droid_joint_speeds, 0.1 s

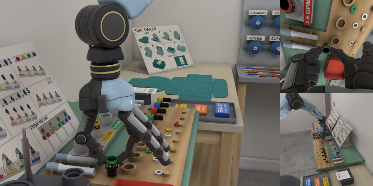R joints 18 59 33 85 -37 50 -139, 810 47 50, -4 1 -100, -98 21 4, 19, tips 0 -23 175, 30 116 164, 0 19 177, -30 115 165. Torso joints 602. Camera 844 692 375, -14 -95 -28, -99 15 0

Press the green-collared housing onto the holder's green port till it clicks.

[0.07, -0.12, 0.06, 0.01, 0.06, 0.11, -0.06, 0.97, 0.000, 0.000, 0.000, 0.000, -0.021, 0.011, 0.000, 0.000, 0.000, 0.000, -0.024, 0.013, 0.000]
